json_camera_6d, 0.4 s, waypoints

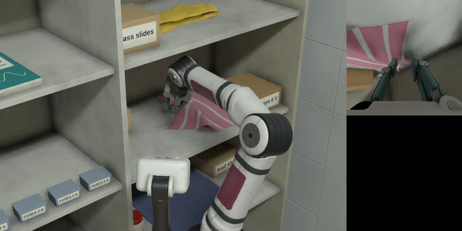R 5 -40 1691, -10 34 94, -98 -20 -3, 34. Camera 1953, -1 -88 -48
{"arm": {"position": [0.005, -0.040, 1.691], "rotation": [-0.181, 0.919, -0.351, -0.979, -0.204, -0.028], "gripper": 0.034}}

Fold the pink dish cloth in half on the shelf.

{"arm": {"position": [-0.004, -0.009, 1.665], "rotation": [-0.245, 0.867, -0.435, -0.970, -0.221, 0.106], "gripper": 0.034}}
